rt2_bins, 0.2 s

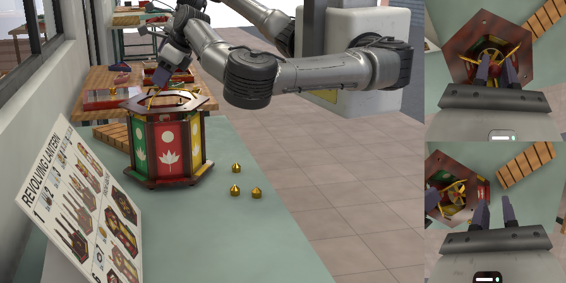R 466 -240 321, 52 -1 -85, -1 -100 0, 27. L 521 -74 275, 47 -26 -84, -48 -88 0, 25. Base. Camera 768 1149 548, -28 -90 -35, -95 31 -3

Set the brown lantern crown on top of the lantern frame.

0 128 128 128 128 128 128 182 128 129 127 128 128 128 255 128 128 128
